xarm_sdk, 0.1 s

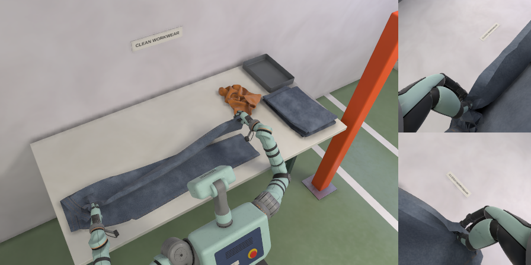R 630 -414 170, 70 4 -71, 71 4 71, 0, tips 14 37 102, 22 46 105, 3 47 104. L 567 427 50, 75 -15 -64, -63 13 -77, 0, tips 13 -37 102, 15 -51 106, 3 -49 104. Base. Camera -381 490 1554, 55 -36 -75, -52 -85 3
right.set_servo_cartesian([629.7, -413.7, 169.6, 135.1, -0.1, 93.1])
right.set_gripper_position(0)
right.move_thumb(13.7, 37.4, 102.0)
right.move_index(22.0, 46.4, 104.7)
right.move_middle(3.1, 47.0, 103.9)
left.set_servo_cartesian([566.8, 427.5, 49.7, -129.8, 0.2, -101.7])
left.set_gripper_position(2)
left.move_thumb(13.0, -37.2, 102.0)
left.move_index(15.4, -51.1, 105.5)
left.move_middle(3.3, -48.9, 104.3)
base.move(0.0, 0.0, 0.0)

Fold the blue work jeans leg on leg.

right.set_servo_cartesian([629.3, -414.0, 169.5, 135.1, 0.0, 93.2])
right.move_thumb(16.1, 57.5, 91.1)
right.move_index(16.7, 31.8, 97.4)
right.move_middle(3.9, 41.1, 101.4)
left.set_servo_cartesian([566.7, 428.1, 49.7, -129.8, 0.2, -101.7])
left.set_gripper_position(0)
left.move_thumb(16.2, -57.5, 91.3)
left.move_index(16.6, -31.7, 97.0)
left.move_middle(3.9, -42.8, 101.0)
base.move(-0.2, 0.0, 0.0)
